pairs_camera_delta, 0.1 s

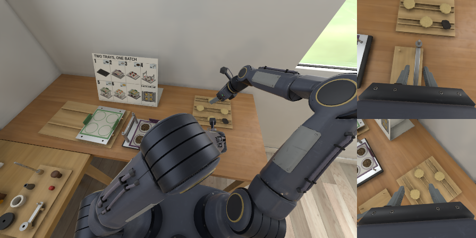R 201 -114 762, -38 27 89, 64 -62 46, 65. L 148 116 710, 8 15 99, 99 13 -10, 36. Base. Camera 718, 0 -60 -80

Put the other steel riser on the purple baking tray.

R: position x=+0 y=+0 z=+0 | L: position x=-1 y=+0 z=+5 rotation rx=+0.0 ry=+0.1 rz=+0.0 | base forward=+0 left=+0 turn_left=+0.0
